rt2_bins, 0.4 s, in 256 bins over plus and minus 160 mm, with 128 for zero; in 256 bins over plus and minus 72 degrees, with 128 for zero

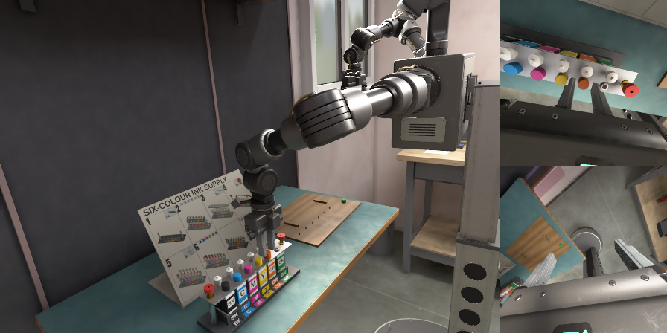R 420 -280 431, 0 -1 -100, -42 -91 0, 110. L 351 589 126, 0 0 -100, -7 -100 0, 30. Base. Camera -133 1209 606, 61 -74 -28, -78 -61 -10

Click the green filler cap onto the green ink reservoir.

0 128 128 128 128 128 128 0 130 101 150 128 128 125 179 128 128 128
